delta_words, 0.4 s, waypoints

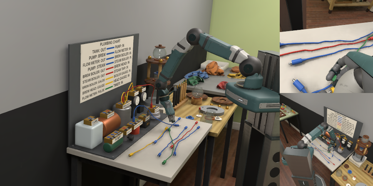R 238 720 1967, 17 88 45, 26 40 -88, 13, tips 17 27 106, 18 67 108, 7 43 74. Base. Camera 777, 2 27 96, 100 -6 0

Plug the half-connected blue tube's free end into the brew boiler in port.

R right 22 down 26 away 24 tipnear 12 ccw 2 tipright 12 open 1t500500500i500500500m500500500 B500500500
